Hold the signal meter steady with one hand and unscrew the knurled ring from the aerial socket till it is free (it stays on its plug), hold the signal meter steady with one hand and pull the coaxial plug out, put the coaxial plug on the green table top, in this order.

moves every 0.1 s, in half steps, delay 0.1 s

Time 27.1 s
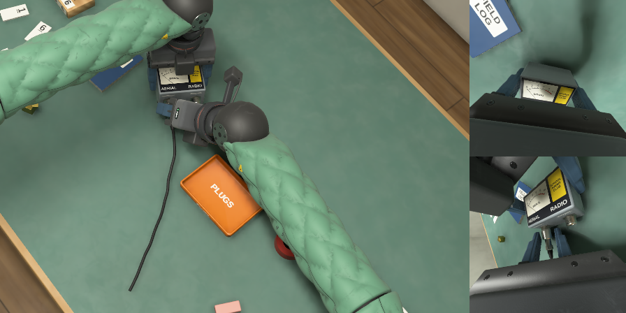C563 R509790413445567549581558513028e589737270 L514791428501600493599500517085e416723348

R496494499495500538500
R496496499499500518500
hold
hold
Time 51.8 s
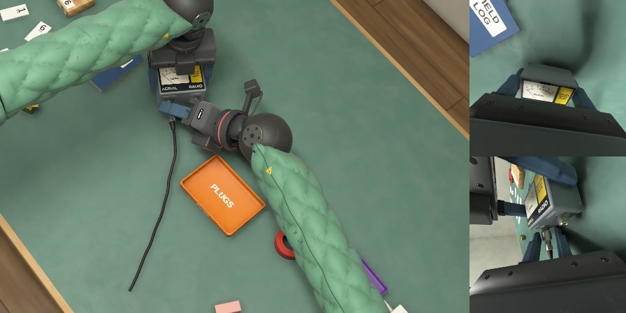C563 R509790413428550548561579510028e589750267 L514791428501600493599500517085e417724348

R497496497
R499496498502500494472
R499496498502500484500
R498496499506500464500
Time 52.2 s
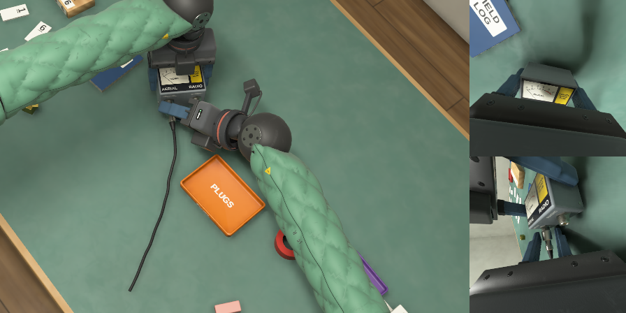C563 R509790413430553548565576511023e589748267 L514791428501600493598500517085e417724348

R498500499508500442500
R501502498511500426500
R501502498512498422500
R502502499512498420500
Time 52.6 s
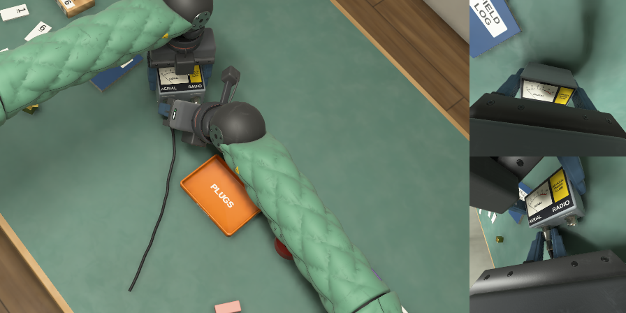C563 R509790413457573553590542515017e589735271 L514791428501600492599500517085e417724348

R502502499513500416500
R504502499511500416500
R504502499512500414500
R502500499512500414500e444468571
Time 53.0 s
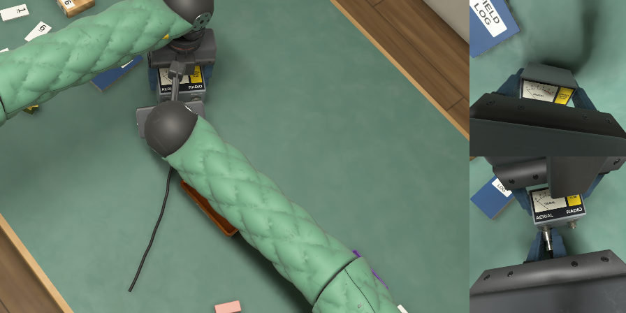C563 R510790413506579561597481516017e584721280 L514791428501600493599500516085e417724347

R502500499511500416500
R501498498509500424500
R501500498507500438500
R501500498504500455500
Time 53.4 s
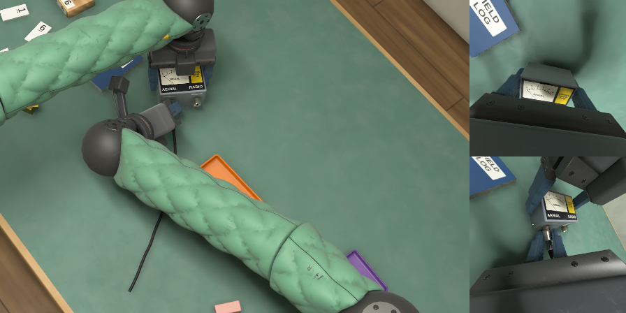C563 R511790413548556568569429510017e573714294 L514791428501600493599500517085e417724348

R499500498502500478500
hold
L495498495
hold
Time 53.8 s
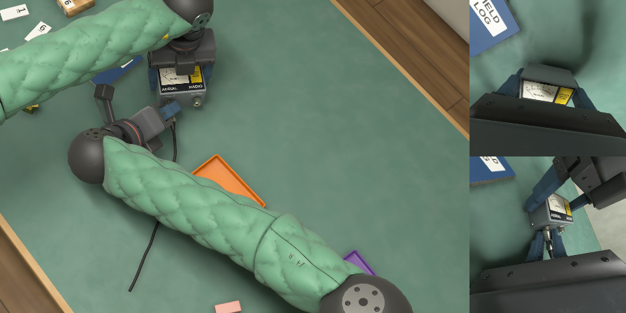C563 R511789413555547569558419509017e568713299 L514791428501600493598500517085e417724348

hold
R498502499497500510511 L493498494
R496502499495500524500
R497504497491500547500
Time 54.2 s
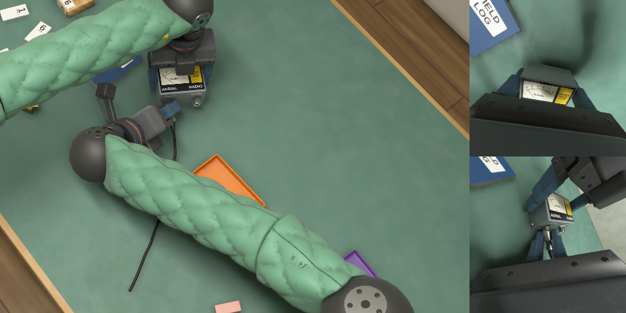C563 R511790413551553568564424510023e570713297 L514791428501600493599500517085e417724348

R497504497489500568500
R497498497488500580500 L495498495
R492496498486500585500
R492496498485498589500
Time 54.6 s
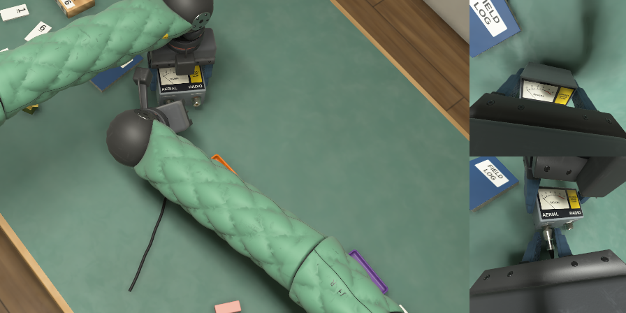C563 R510791413520575563592463515028e578717288 L514791428501600493599500517085e417724348

R492496498487498588500 L493498496
R494494498489500584500
R492494498488500580500
R492492500487500582500
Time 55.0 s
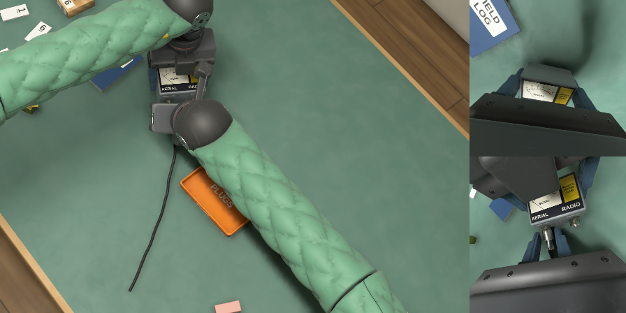C563 R509791413471579554596525516028e587725276 L514791428501600493599500517085e417724348

R494492500490500578500
R498492499490500570500
R497494497492500558500
R494494498496500536500 L493498494
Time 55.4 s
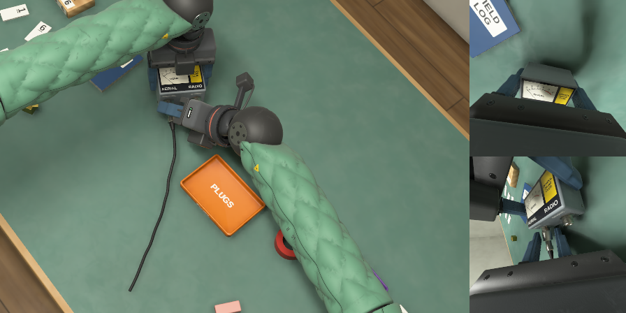C563 R509790413431555548566574510028e589746268 L514791428501600492599500517085e417724348

R496496499499500516500
hold
L495498495
hold
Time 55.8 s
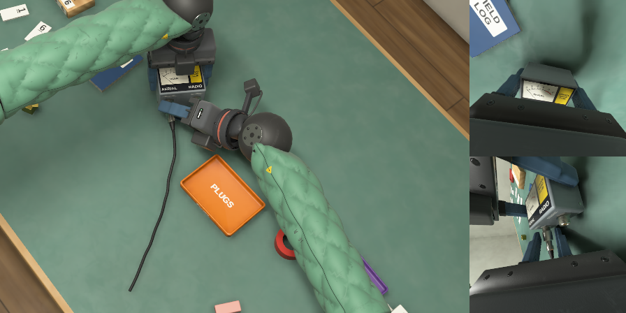C563 R508789413428550548561579510028e589749267 L514791428501600493599500517085e417724348

R499496498500500500472
R499496498502500492500
R501498498504500480500
R500498500505500460500
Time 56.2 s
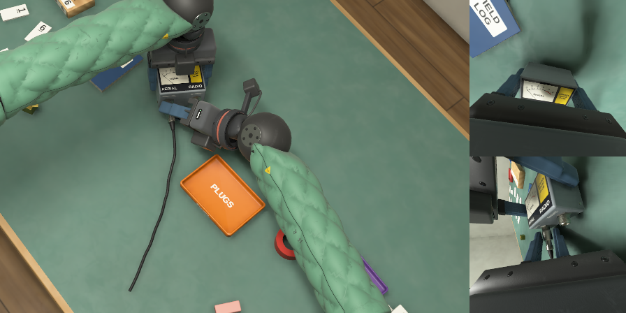C563 R508790413429552548564576511018e589749267 L514791428501600493599500517085e417724348

R500500500509500438500
R500502500511500424500
R501502498512500422500 L493498494
R502502499512498422500
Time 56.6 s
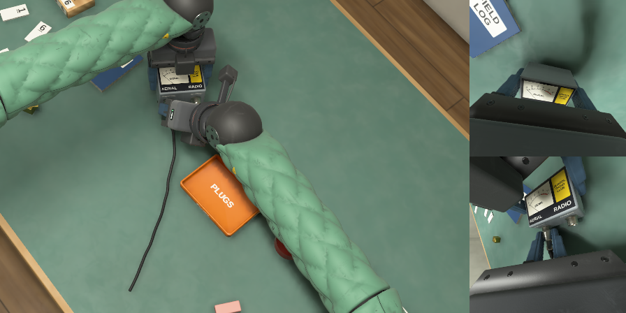C563 R509790413460575553591538515017e589732272 L514791428501600492599500516085e417724347

R504502499511498418500
R504502499512500414500
R504502499512500414500
R504500501511500416500
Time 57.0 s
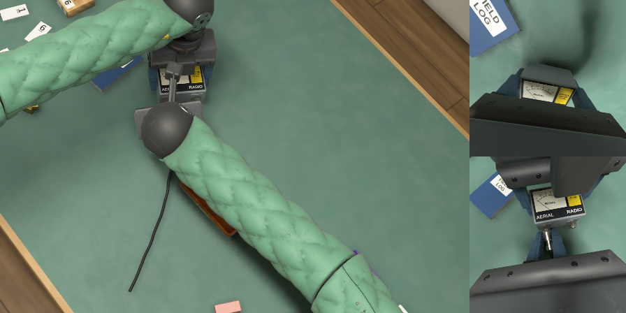C563 R510790413515577563594470515017e581718284 L514791428501600493599500517085e417724348

R504500501511500416500 L493500496
R502500501509500426500
R500500500507500440500
R500500500505498462500
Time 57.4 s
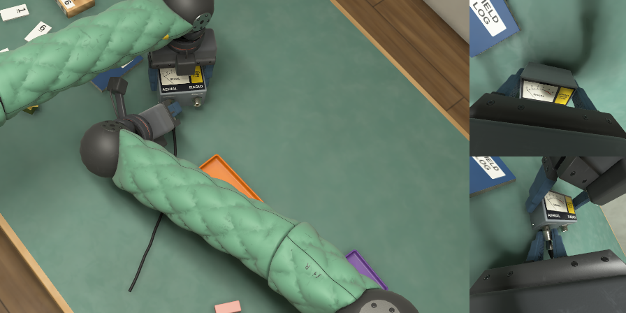C563 R511789413549555568567427510017e572714294 L514791428501600493599500517085e417724347

R500500500501500484500 L493498494
hold
R498502499
hold
R498502499498500506511
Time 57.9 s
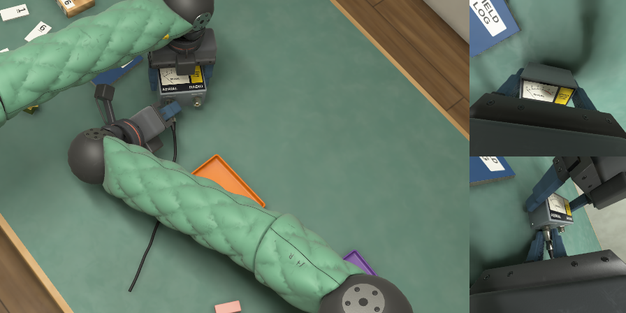C563 R511789413555547569558419509017e568713299 L514791428501600493599500517085e417724347

R498502499496500515500 L493498496
R496504499492500535500
R496500499490500557500
R495500496487498573500
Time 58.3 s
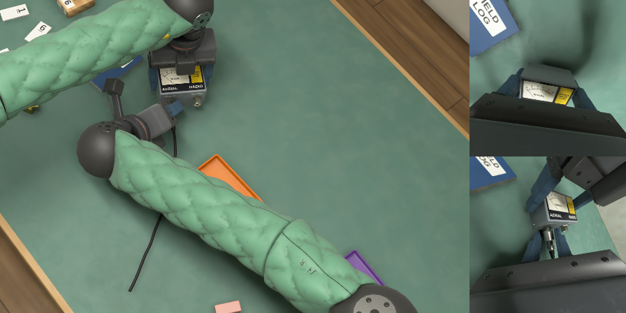C563 R511790413545559567572432512027e571714296 L514791428501600492599500517085e418724347

R493498496487498582500
R494496498486500585500
R494494498486500585500
R492494498488500586500 L491498495
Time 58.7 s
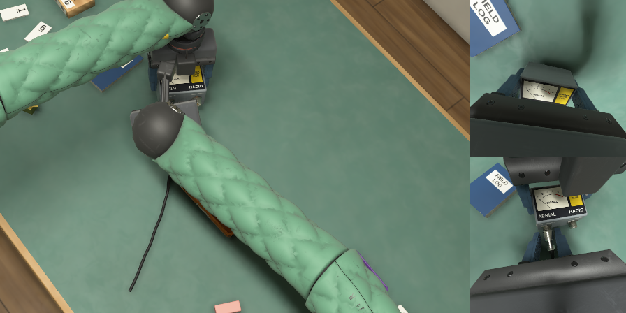C563 R510791413496581558598493516028e584721280 L514791428501600493599500517085e417724347

R494494498489500584500
R494494500488500580500
R494492500488500580500
R496492499491500576500
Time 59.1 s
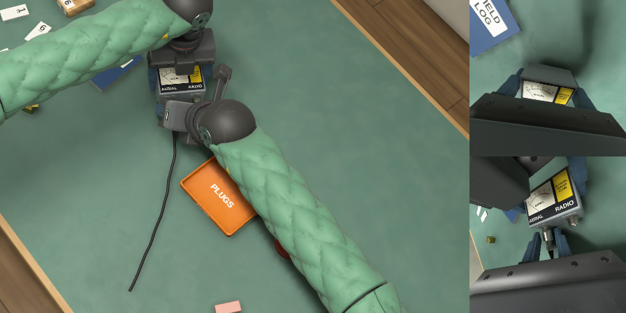C563 R509790413454573551588545514028e589730273 L514791428501600493598500517085e416724348

R496492499492500564500
R497494497495498548500 L495498495
R494494498497498526500
hold
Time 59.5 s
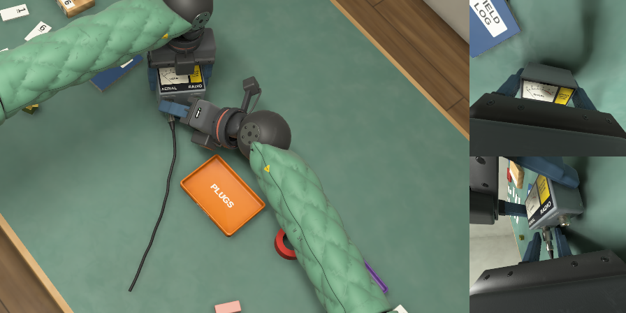C563 R509790413428550547561578510028e589749267 L514791428501600492599500517085e417724348

R496496499
hold
hold
R499498498503500490472
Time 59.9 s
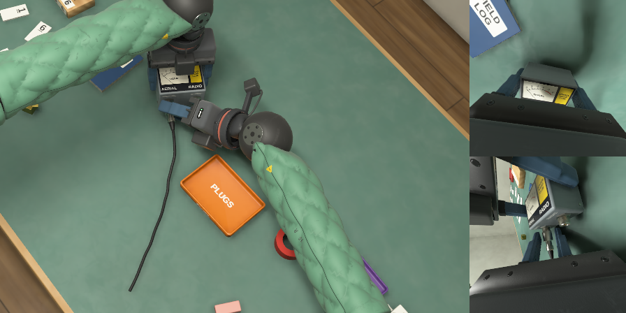C563 R509789413427550547561579510028e589749267 L514791428501600493599500517085e417724348

R499498498505500476500
R498498499507500452500
R498500499511500432500
R502502499512500422500
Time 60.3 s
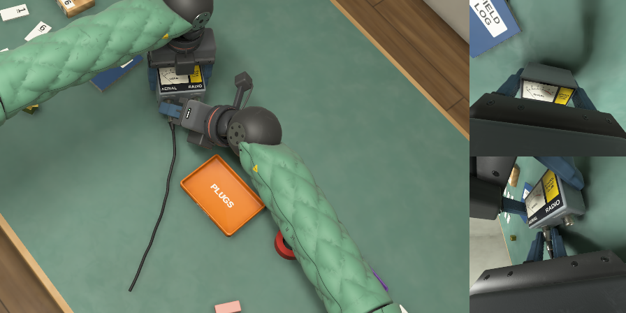C563 R509790413446568551583555514017e590736270 L514791428501600492599500517085e417724347

R502502499512500422500
R502502499512500420500
R504502499511500416500
R502502499511500416500
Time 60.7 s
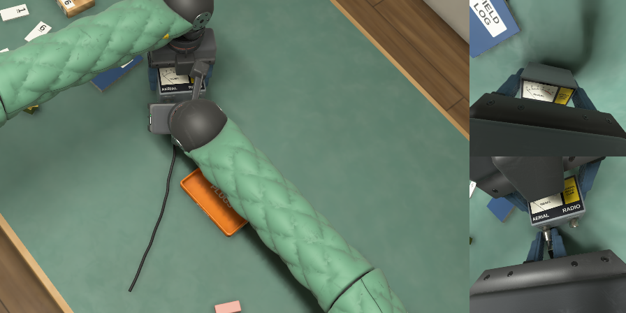C563 R510790413487580558599504516017e587723276 L514791428501600493599500516085e417724347

R504502499512498414500
R502500499511498418500
R502500501510500420500
R500500500510500430500
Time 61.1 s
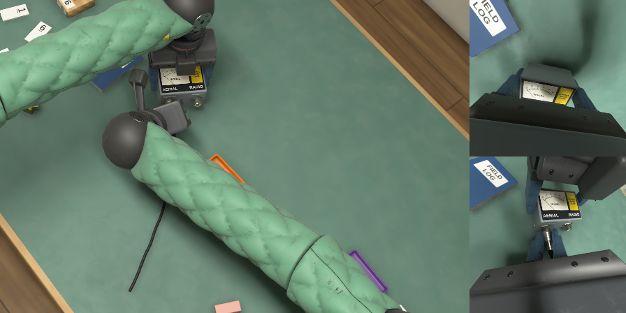C563 R511790413540563567578438512017e574715292 L514791428501600493599500517085e417724347

R500500500506500443500
R498500499503500468500
L493498494
R499502498
